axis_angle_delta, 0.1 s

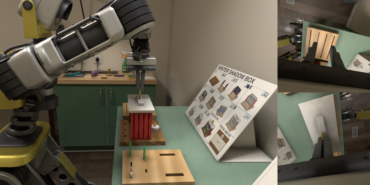R 380 41 198, 0 0 -100, -100 7 0, 4. L 414 336 190, 0 0 -100, 100 -6 0, 34. Base. Camera 260 -723 409, 14 95 -29, 99 -14 2

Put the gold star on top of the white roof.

right position: 0.0 -0.1 -0.6; gripper: 0.0
left position: 0.0 0.0 0.0
